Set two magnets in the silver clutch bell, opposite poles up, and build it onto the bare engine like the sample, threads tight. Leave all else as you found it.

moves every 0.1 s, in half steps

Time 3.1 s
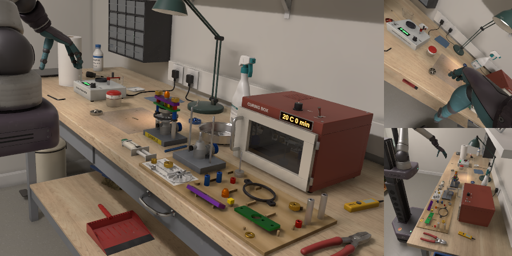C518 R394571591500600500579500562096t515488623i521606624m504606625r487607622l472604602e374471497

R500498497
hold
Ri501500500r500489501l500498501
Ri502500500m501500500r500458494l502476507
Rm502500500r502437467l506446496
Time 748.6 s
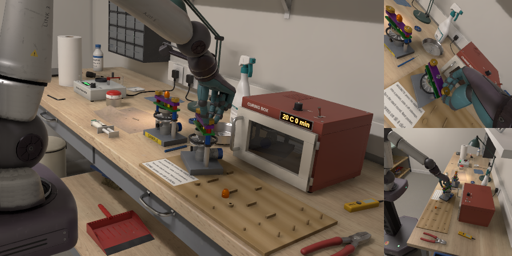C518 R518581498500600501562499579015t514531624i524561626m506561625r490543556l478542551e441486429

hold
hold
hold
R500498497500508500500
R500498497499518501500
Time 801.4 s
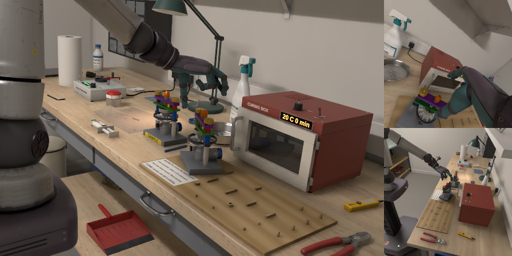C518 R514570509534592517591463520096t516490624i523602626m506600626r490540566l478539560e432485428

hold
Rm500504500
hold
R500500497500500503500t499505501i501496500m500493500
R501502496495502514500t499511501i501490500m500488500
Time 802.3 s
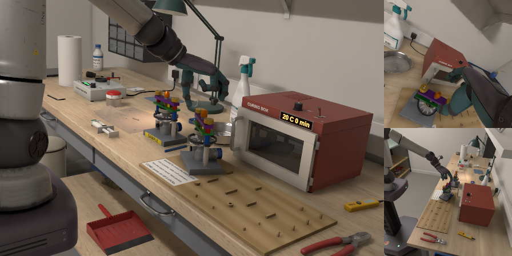C518 R514571508519598509596480521068t515506624i524590625m506588625r490540566l478539560e434485429

R503510497481500540500t500512500i500487500m500488500
R501508499487500529500t500510500i500488500m500488500
R499502499t500509500i500488500m500488500
Rt500508500i500495500m500495500
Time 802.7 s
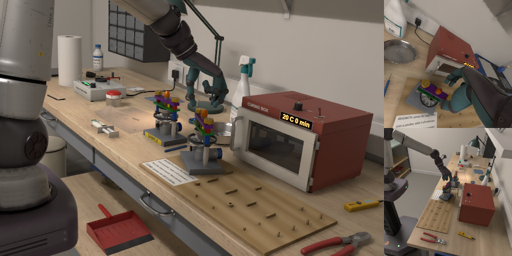C518 R514573508501600500598499521038t515520625i524573625m506572625r490540566l478539560e438487433

R498498496500500503500t500503500i500495500m500496500
Ri500499500m500499500
Rt500503499i500497499m500497499r500500499l501500499
Rt500501500i500499500m500499500l501500500
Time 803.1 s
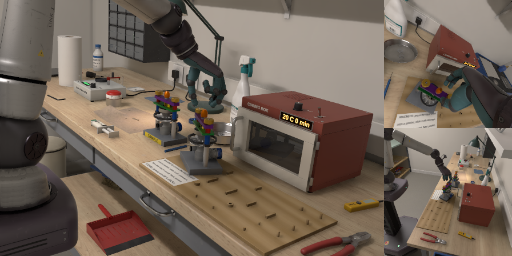C518 R514573508500600500598500521029t515525624i524568625m506568625r490540566l479539560e438487433

Rt500504499i500498500m500498500l500500499
Rt501508498i499496499m500497499r500500497l500500497
Rt500500501i500501500m500501500r500500501l500500501
Rt500497501i500502501r500500501l500500501
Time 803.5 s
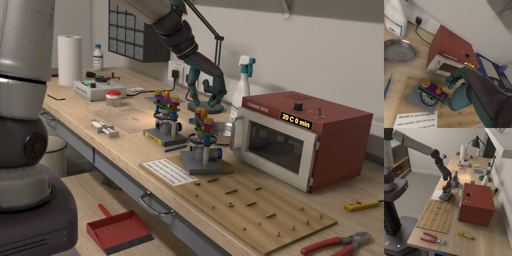C518 R514573508500600500598500521025t515528624i523567625m506567625r490540565l479539559e438487433

hold
hold
R502508504
R503520511
R503528511
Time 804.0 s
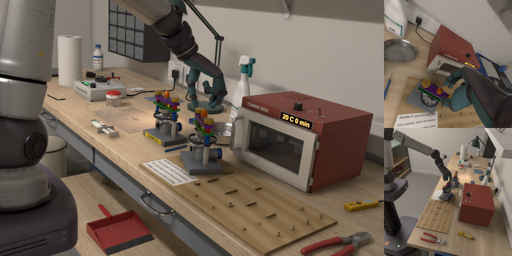C518 R514574508500600500598500521029t515525624i524569626m506569625r490540566l478539559e439487434

R503532508
R500530503
R499526499
R500518497
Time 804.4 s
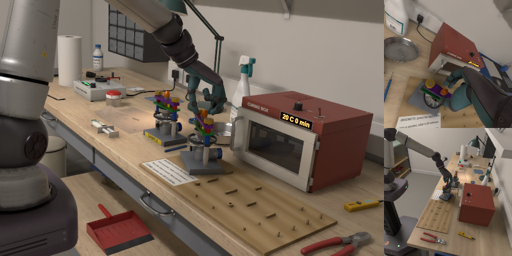C518 R514579510500600500598500521029t515525624i524569626m506569625r490540566l478539559e440488437

hold
hold
Rt500506500i500493500m500495500
hold
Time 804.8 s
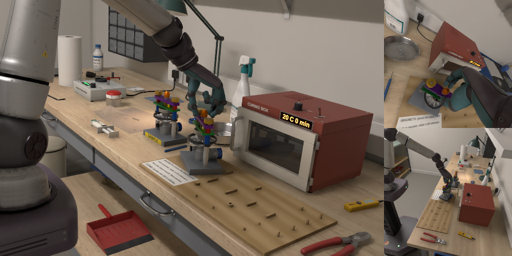C518 R515580510500600500598500521026t515526624i524567626m506567625r490540566l478539559e440488438

Rt500505500i500493499m500495500
Rt500504500i500493499m500495500
Rt500504500i500494500m500495500
Rt500504500i500501500m500495500
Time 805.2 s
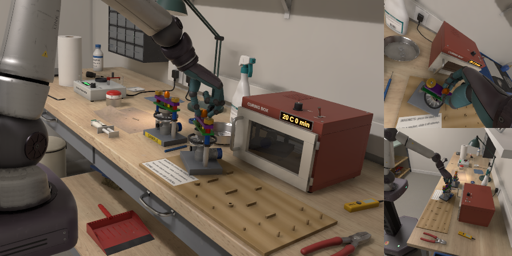C518 R515580510500600500598500521013t515532625i524559626m506560625r490540566l478539559e440488438

Rt499500500i500501500m500495500
Rt500504499i499496499m500499499
Rt500505499i499493499r500500498l501500498
R498496496i499494499r500500497
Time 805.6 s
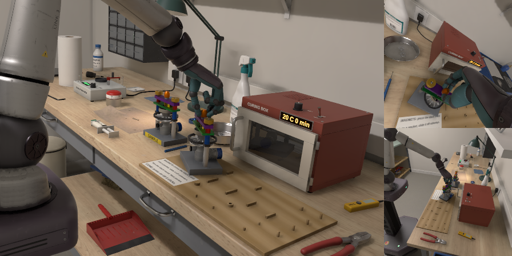C518 R515580510500600500598500521011t515533625i524559626m506560625r490540565l478539559e440488438

R498494496t500505498m500498499r500500497l501500497
R498492496i499496498r500501497
Rl500501498
R500492497
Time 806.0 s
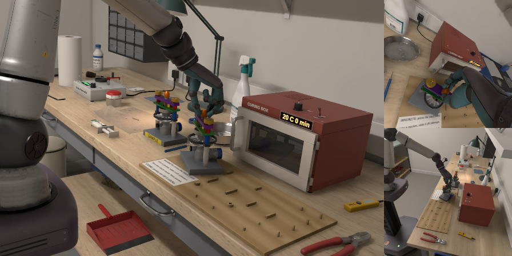C518 R514580510500600500598500521011t515533624i524559626m506560625r490541562l479539556e440488437

hold
hold
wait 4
Rt500502500i500498500m500499500
Rt500501500i500501500m500501500
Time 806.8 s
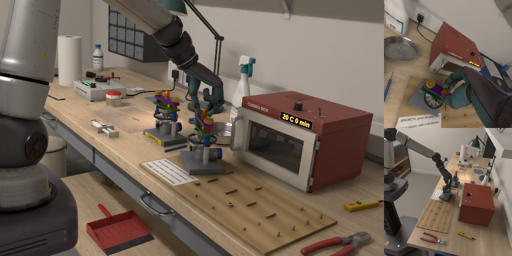C518 R515579510500600500598500521012t515532624i524559626m506560626r490541561l479540555e440488437

Rt500498500i500502500m500502500
Rt500496500i500504500m500504500
Rt500489500i500512500m500510500r500500501l500500501
Rt500491500r500500502l500500502
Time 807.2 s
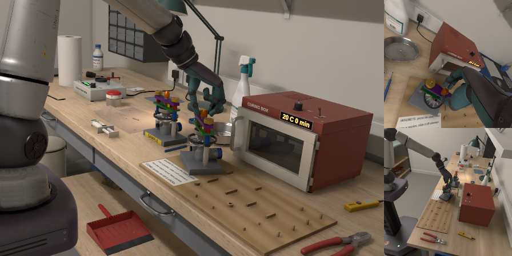C518 R515579510500600500598500521023t515528625i524565626m506565626r490541561l478540555e440488437

Rt500495500l500499503
Ri499502500r500500502
Rr500500502
Rr500500502l501500501
R498488496l501500501
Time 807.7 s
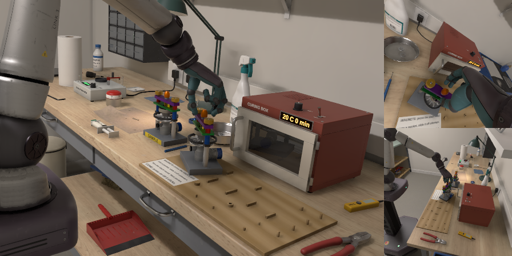C518 R515579510500600500598500521034t515522625i523572626m506571626r490541565l478539559e440488437

R498470496
R492454503500498500500t500491500i500508500m500509500r500499501
R478446515500496500500
R453452535500490500500
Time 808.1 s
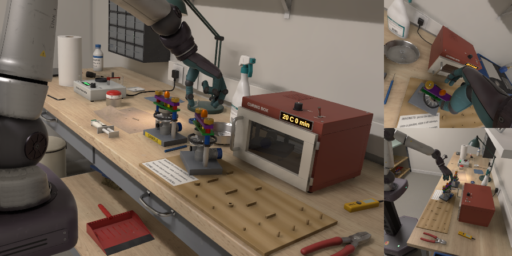C518 R513572511500600500598500522049t515515625i523579626m506579626r490540566l479539559e439487435

R421468558500484500500
R398484577500480500500
R381494589500478500500
R374498593500476500500
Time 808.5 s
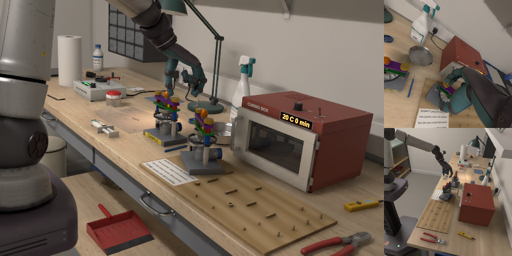C518 R497570523500600500595500532051t515514625i523580626m506580626r490540566l479539559e437487436

R371498596500476500500
R371498596501476501500
R370500598501476501500
R371500596501476501500
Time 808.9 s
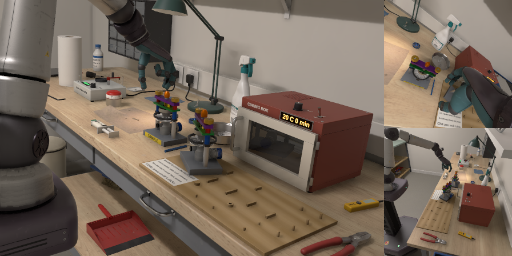C518 R477570539500600500589500545051t515514625i523580626m506580626r490540566l479539559e434489441

R370500598500474500500
R373506595500474500500
R377518593500476500500
R391538587501482501500
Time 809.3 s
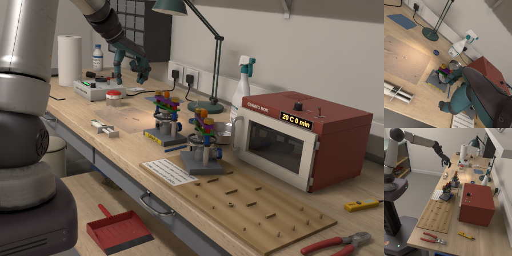C518 R457572555500600500583500556051t515514625i523580626m506580626r490540566l479539559e432492451

R406556579501488501500
R423574570e484546578
R435586563
R442594558
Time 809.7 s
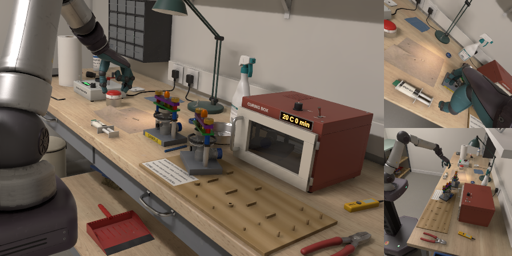C518 R444583567500600500580500559051t515514625i523580626m506580626r490540566l479539559e429499463

R448598555
R449598554
R452596551
R458582545
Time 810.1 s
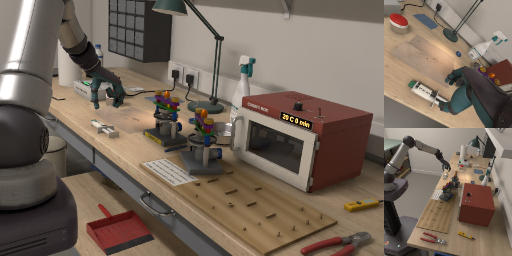C518 R436599576500600500580501559051t515514625i523580626m506580626r490540566l479539559e425509475

R467564535
R478542521
R489522509
hold
